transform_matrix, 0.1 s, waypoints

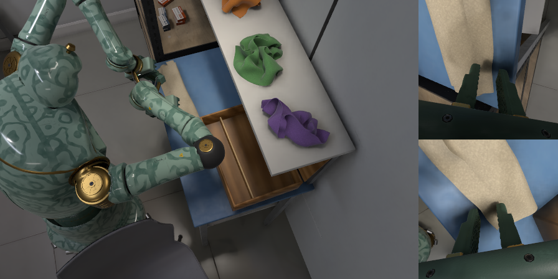R 485 -85 29, 42 -11 -90, 75 -52 41, 23. L 512 91 30, 49 -10 -86, -72 51 -47, 23. Base. Camera 237 -623 1144, 23 32 -92, 80 -59 0
right matrix: 0.515 0.747 0.420 0.485 0.846 -0.522 -0.108 -0.085 0.139 0.411 -0.901 0.029; gripper: 0.023
left matrix: -0.484 -0.723 0.492 0.512 -0.856 0.508 -0.097 0.091 -0.180 -0.468 -0.865 0.030; gripper: 0.023
base: 0.000 0.000 0.000

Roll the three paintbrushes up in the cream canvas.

right matrix: 0.513 0.749 0.419 0.474 0.846 -0.522 -0.104 -0.081 0.141 0.408 -0.902 0.030; gripper: 0.026
left matrix: -0.485 -0.724 0.490 0.501 -0.856 0.509 -0.093 0.095 -0.182 -0.465 -0.866 0.032; gripper: 0.026
base: 0.000 0.000 0.001
